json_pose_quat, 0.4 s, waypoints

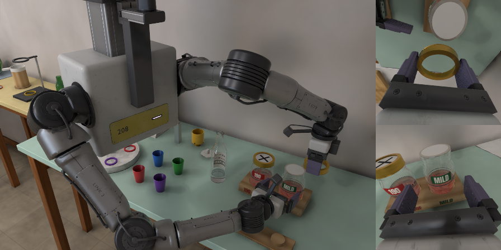R 424 290 93, -7 99 -11, 100 7 1, 94. L 479 379 190, 1 0 -100, -24 97 0, 73. Base. Camera 781 -421 749, -66 58 -48, 66 75 -1
{"right": {"position": [0.424, 0.290, 0.093], "rotation": [0.487, -0.504, -0.546, -0.458], "gripper": 0.094}, "left": {"position": [0.479, 0.379, 0.190], "rotation": [0.003, -0.119, 0.993, 0.001], "gripper": 0.073}, "base": [0.000, 0.000, 0.000]}

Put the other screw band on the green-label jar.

{"right": {"position": [0.425, 0.290, 0.094]}, "left": {"position": [0.436, 0.387, 0.212], "rotation": [0.001, -0.386, 0.923, -0.001], "gripper": 0.064}}
